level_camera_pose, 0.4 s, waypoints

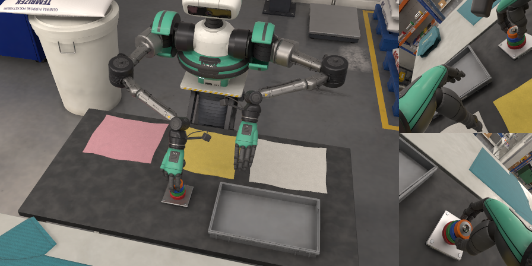R -71 1117 972, 0 100 0, -23 0 -97, 40, tips 15 19 124, 24 72 125, 6 76 125, -10 43 56, -22 42 51. L 158 1055 1051, 0 100 0, 24 0 97, 96, tips 15 12 123, 21 -106 124, 4 -106 125, -13 -107 122, -28 -104 102. Base. Camera 1193, 1 67 74, 100 -1 0
R482779493500600500477500403040t500500500i500500500m500500500r500500500l500500500 L539764513500600500524500597096t500500500i500500500m500500500r500500500l500500500 B500500500

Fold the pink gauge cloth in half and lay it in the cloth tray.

R482769493501600501478501403052t500494500i500508500m500504500r500497506l501498505
